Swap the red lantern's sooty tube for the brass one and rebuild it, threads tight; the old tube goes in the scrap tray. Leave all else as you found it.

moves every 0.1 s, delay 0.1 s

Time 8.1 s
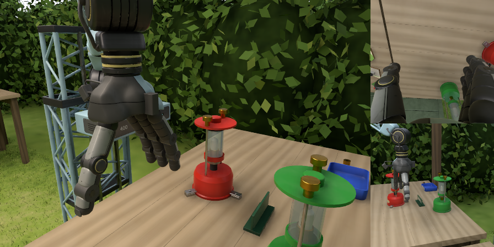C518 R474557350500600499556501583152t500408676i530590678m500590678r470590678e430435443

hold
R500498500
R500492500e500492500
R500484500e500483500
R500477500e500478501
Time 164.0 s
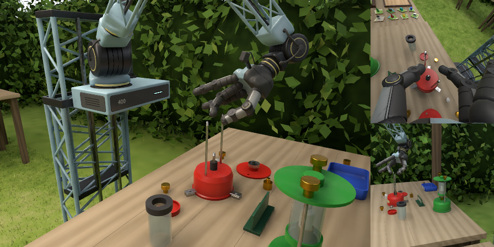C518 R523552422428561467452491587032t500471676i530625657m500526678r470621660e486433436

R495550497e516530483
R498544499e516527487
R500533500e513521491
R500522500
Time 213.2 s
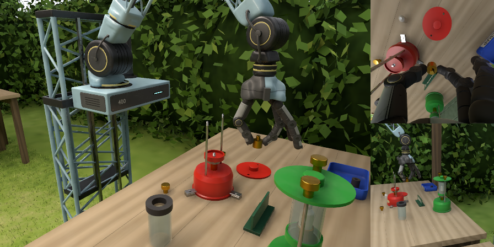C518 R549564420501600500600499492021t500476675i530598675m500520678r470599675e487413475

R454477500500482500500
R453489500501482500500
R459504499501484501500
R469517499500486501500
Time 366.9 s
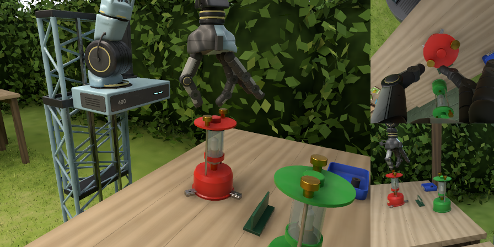C518 R514536412500600500598500521034t500470676i530624658m500527678r470623658e461399489

R499508499i500502498r500504496
R500505500500500500500i500503497r500504496
hold
hold
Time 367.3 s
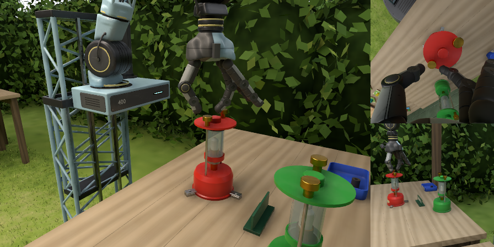C518 R513540410500600500599500516034t500470676i530622659m500527678r470622659e464400488

hold
Rr500504496
hold
Rr500503497
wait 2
R499505500r500503497
R499510501
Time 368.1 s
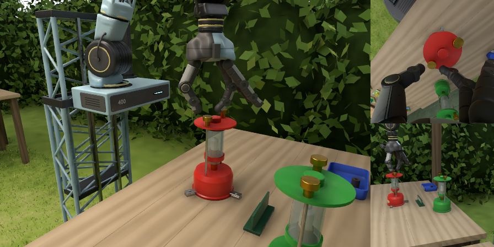C518 R513541410500600500599500516034t500470676i530622659m500527678r470621660e464400488

R499512501
R500510500t500502500i500502498m500499500
R500508500t500505500m500496500
R500506500
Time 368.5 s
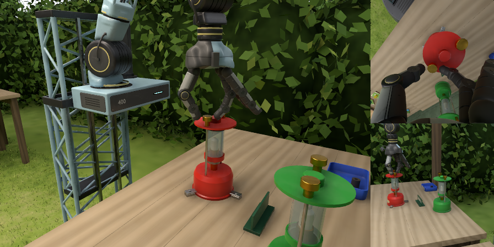C518 R513545411500600500599500516034t500470676i530622659m500527678r470621661e467401486

Rt500505500i500503497m500496500
R500500500500501500500t500505500m500496500
Rt500505500m500496500
Rt500499500m500500501
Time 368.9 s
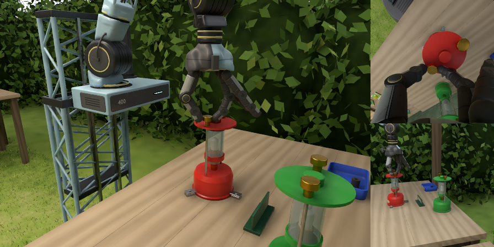C518 R513546411500600500599500515024t500476676i530621660m500523678r470621661e468402486

R500500500500503500500t500510496i500502498m500485494r500502498
R500500500500517500500t500521491i500499501m500469486r500499501
R500500500500530500500t500529486i500495504m500459477r500495504
R500499500500522500500t500527487i500493505m500460478r500493505
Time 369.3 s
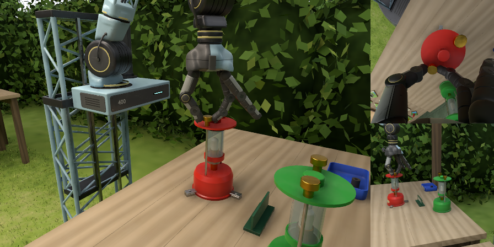C518 R513547411500600500600500498019t500478675i530619662m500520677r470619662e468402486

R500499500500508500500t500528487i500492506m500460478r500493505
Ri500492505r500492505
Ri500492505r500492505
Ri500493504r500492505
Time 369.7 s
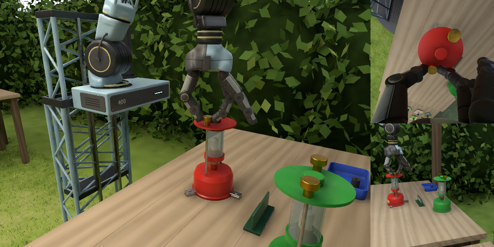C518 R513547411500600500599500484018t500479675i530609669m500520677r470609669e469402487

Ri500493504r500492504
Ri500493504r500494503
Ri500494503r500495503
Rr500495502
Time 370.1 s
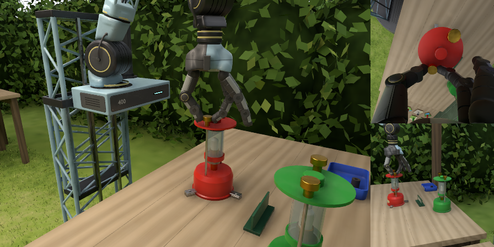C518 R513547411500600500599500484018t500479675i530601674m500520677r470600674e469402487

R500498499
Ri500497501
Ri500497501r500498501
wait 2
R500498500500518501500
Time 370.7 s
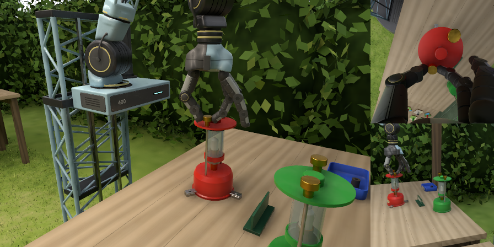C518 R513547411500600500599500484018t500478675i530595676m500520677r470594676e469402487

R500498499500532501500e510502509
R501498499499524500500
hold
R500498499500501500500
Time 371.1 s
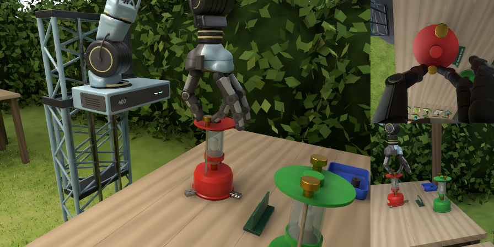C518 R513547411500600500590500455018t500478675i530595676m500520677r470594677e472403489

hold
hold
R500498499500518500500
R500498499500532500500
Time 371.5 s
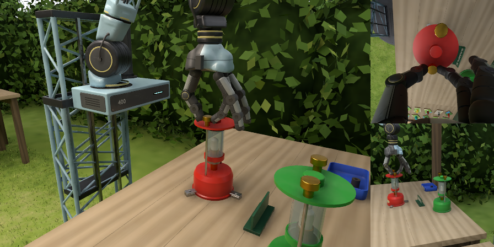C518 R513547411500600500589500455018t500478675i530595676m500520677r470594677e472403489

R500498499500523501500
R500498499500509500500
R500498499500502500500
hold
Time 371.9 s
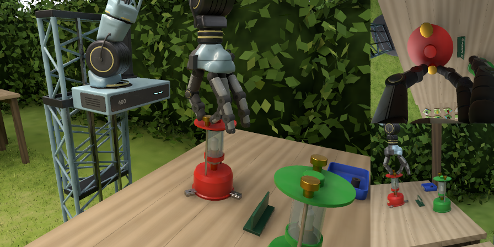C518 R513547411500600500571500429018t500478675i530595676m500520677r470594677e474403491

hold
R500498499500517500500
R500498499500532500500
R500498499500524501500
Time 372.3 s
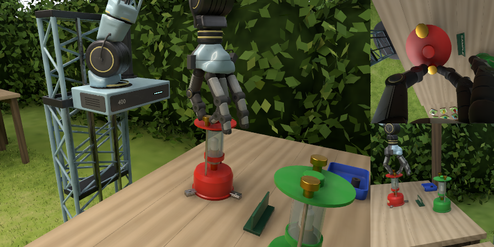C518 R513547411500600500558500418018t500478675i530595676m500520677r470594677e475404491

R500498499500509500500
R500498499500502500500
hold
hold
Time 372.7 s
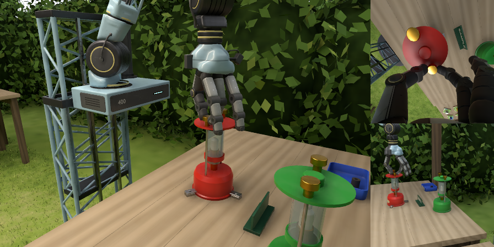C518 R513547411500600500545500411018t500478675i530595676m500520677r470594677e477404492

R500498499500518500500e508503507
R500498499500532500500
R500498499500524501500
hold
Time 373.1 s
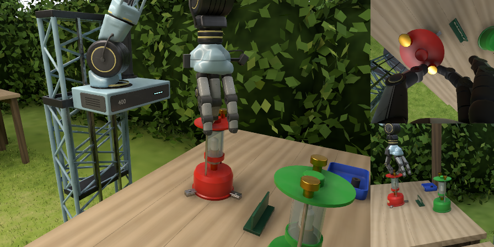C518 R513547411500600500520500402018t500478675i530595676m500520677r470594677e479405495

R500498499500502500500
hold
hold
R500498499500518500500
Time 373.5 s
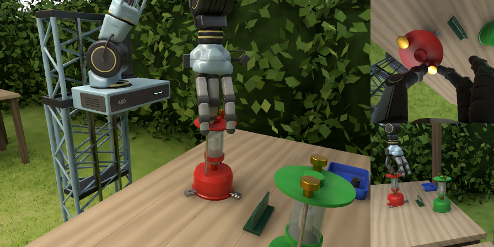C518 R513547411500600500516500401018t500478675i530595676m500520677r470594677e480406495

R500498499500533500500
R500498499500525500500
hold
hold
